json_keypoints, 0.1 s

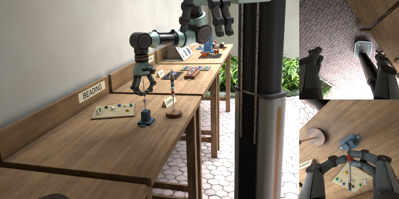R 269 -283 129, -1 0 -100, 97 25 -1, 5, tips 0 -13 129, 12 10 130, -12 9 130. L 411 362 448, 0 0 -100, 0 -100 0, 126, tips 0 75 145, 12 -74 147, -12 -74 147. Base. Camera 819 946 501, -41 -87 -28, -90 44 -7
{"right": {"points": [269.4, -282.8, 249.0, 256.3, -286.1, 129.1, 281.0, -279.7, 129.0], "thumb": [0.0, -13.1, 128.9], "index": [11.5, 10.2, 130.3], "middle": [-11.5, 8.8, 130.1]}, "left": {"points": [411.6, 362.2, 568.1, 411.4, 289.1, 448.1, 411.4, 435.2, 448.1], "thumb": [0.0, 75.1, 145.4], "index": [11.5, -74.1, 146.5], "middle": [-11.5, -74.1, 146.5]}, "base": [0.0, 0.0, 0.000]}

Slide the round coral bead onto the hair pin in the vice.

{"right": {"points": [268.9, -283.2, 237.5, 258.9, -285.9, 117.5, 278.2, -280.8, 117.4], "thumb": [0.0, -10.9, 127.8], "index": [11.5, 7.8, 128.7], "middle": [-11.5, 7.3, 129.2]}, "left": {"points": [411.3, 362.0, 568.3, 411.0, 288.9, 448.3, 411.0, 435.0, 448.2]}}
